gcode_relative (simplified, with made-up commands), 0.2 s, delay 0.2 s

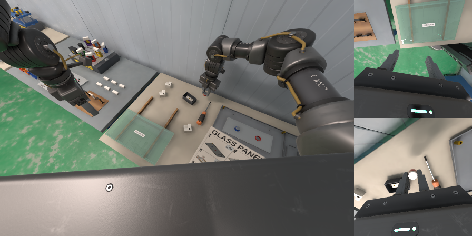R 617 -222 930, 0 0 -100, -74 -67 0, 23. L 393 301 1151, 0 0 -100, -79 -62 0, 70. Base. Camera 117 -3 1508, 49 -3 -87, -6 -100 0

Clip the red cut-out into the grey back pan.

T1 G91 G1 X0.0 Y0.0 Z0.0 A0.0 B0.0 C0.0 S0.5
M100 (base) 0.2 0.0 -6.3
